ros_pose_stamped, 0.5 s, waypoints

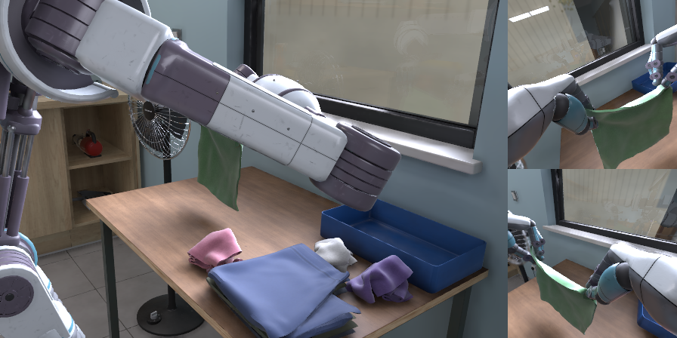R 558 106 288, 6 50 -86, 95 25 20, 0, tips 20 46 154, 28 60 154, 6 60 153. L 556 316 294, 26 -26 -93, -94 14 -30, 0, tips 20 -46 154, 28 -63 155, 7 -60 154. Base. Camera -205 -988 619, 56 77 -31, 81 -59 2
right_pose: {position: {x: 0.5577, y: 0.1064, z: 0.2883}, orientation: {x: -0.571, y: -0.779, z: -0.226, w: 0.129}}
right_gripper: {position: 0.0000}
right_thumb: {thumb_x: 0.0199, thumb_y: 0.0456, thumb_z: 0.1536}
right_index: {index_x: 0.0279, index_y: 0.0598, index_z: 0.1538}
right_middle: {middle_x: 0.0062, middle_y: 0.0599, middle_z: 0.1533}
left_pose: {position: {x: 0.5556, y: 0.3163, z: 0.2937}, orientation: {x: -0.630, y: 0.754, z: -0.186, w: 0.019}}
left_gripper: {position: 0.0000}
left_thumb: {thumb_x: 0.0200, thumb_y: -0.0463, thumb_z: 0.1538}
left_index: {index_x: 0.0283, index_y: -0.0626, index_z: 0.1548}
left_middle: {middle_x: 0.0066, middle_y: -0.0599, middle_z: 0.1540}
base: {forward: 0.0000, left: 0.0000, turn_left: 0.000}

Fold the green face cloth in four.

right_pose: {position: {x: 0.5582, y: 0.1055, z: 0.2891}, orientation: {x: -0.571, y: -0.779, z: -0.225, w: 0.129}}
right_thumb: {thumb_x: 0.0247, thumb_y: 0.0763, thumb_z: 0.1413}
right_index: {index_x: 0.0288, index_y: 0.0411, index_z: 0.1457}
right_middle: {middle_x: 0.0067, middle_y: 0.0532, middle_z: 0.1497}
left_pose: {position: {x: 0.5555, y: 0.3164, z: 0.2936}, orientation: {x: -0.630, y: 0.754, z: -0.186, w: 0.019}}
left_gripper: {position: 0.0001}
left_thumb: {thumb_x: 0.0249, thumb_y: -0.0771, thumb_z: 0.1411}
left_index: {index_x: 0.0288, index_y: -0.0426, index_z: 0.1465}
left_middle: {middle_x: 0.0069, middle_y: -0.0509, middle_z: 0.1488}
base: {forward: -0.0001, left: -0.0001, turn_left: 0.000}
